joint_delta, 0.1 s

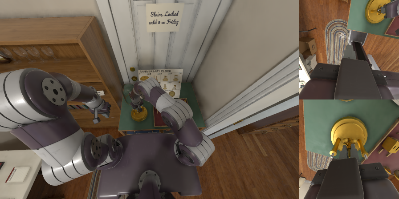R joints -37 56 24 70 -2 30 4, 433 75 102, 0 0 -100, 57 -82 0, 13. L joints 18 -11 28 131 2 31 -20, 282 242 325, 1 0 -100, 0 -100 0, 0. Torso joints 918. Base. Camera 20 -22 902, 54 -1 -84, -3 -100 -1

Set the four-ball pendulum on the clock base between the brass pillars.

R500506501497498496502493 L500500500500500500500501 B500500500
